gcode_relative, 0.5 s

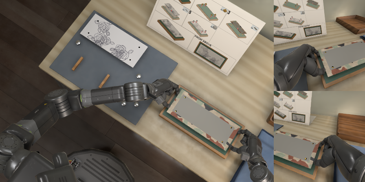R 557 -397 55, -1 57 -82, 100 0 -2, 34, tips 13 13 125, 15 81 125, 6 43 73, -10 41 65, -21 40 59. L 553 -99 55, -2 -57 -82, -100 0 2, 34, tips 14 -13 124, 15 -81 125, 7 -44 73, -10 -40 65, -22 -39 58. Base. Camera 165 -166 1498, 22 14 -97, 57 -82 1

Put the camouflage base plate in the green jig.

T1 G91 G1 X-0.3 Y-4.2 Z-8.4 A0.0 B0.0 C0.0 S34.5
T2 G91 G1 X-0.7 Y4.8 Z-7.5 A0.0 B0.5 C0.1 S34.5
